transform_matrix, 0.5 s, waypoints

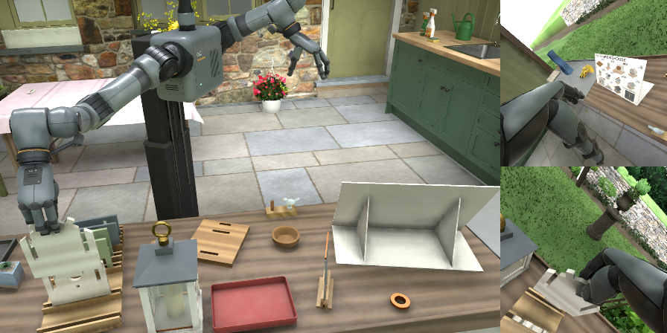R 191 -869 1147, -6 1 -100, 60 -80 -5, 3, tips 17 37 123, 24 56 124, 6 56 124, -13 42 57. L 536 -61 1298, 0 0 -100, -100 0 0, 96, tips 17 13 122, 29 -106 123, 6 -107 125, -18 -107 121. Base. Camera 862 -1327 1640, -35 81 -47, 92 38 -3
right matrix: 0.797 0.601 -0.063 0.191 0.603 -0.798 0.013 -0.869 -0.042 -0.048 -0.998 1.147; gripper: 0.003; thumb: 0.017 0.037 0.123; index: 0.024 0.056 0.124; middle: 0.006 0.056 0.124; ring: -0.013 0.042 0.057
left matrix: 0.000 -1.000 0.000 0.536 -1.000 0.000 0.001 -0.061 -0.001 0.000 -1.000 1.298; gripper: 0.096; thumb: 0.017 0.013 0.122; index: 0.029 -0.106 0.123; middle: 0.006 -0.107 0.125; ring: -0.018 -0.107 0.121
base: 0.000 0.000 0.000

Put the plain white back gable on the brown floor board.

right matrix: 0.826 0.494 -0.271 0.259 0.522 -0.852 0.038 -0.798 -0.212 -0.173 -0.962 1.237; gripper: 0.000; thumb: 0.022 0.068 0.108; index: 0.023 0.039 0.117; middle: 0.006 0.040 0.116
left matrix: 0.000 -1.000 0.000 0.537 -1.000 0.000 0.000 -0.061 0.000 0.000 -1.000 1.299
